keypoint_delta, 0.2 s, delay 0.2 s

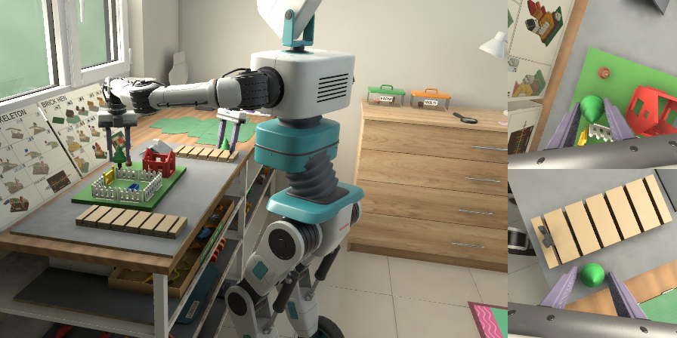R -91 615 1948, -14 98 -16, -75 0 66, 63. L -454 563 1609, 0 100 0, 95 0 32, 46. Base. Camera 641, 2 34 94, 100 -5 0

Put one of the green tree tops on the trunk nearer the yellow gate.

R500500500470500526530500473 L501501501513501503484499493
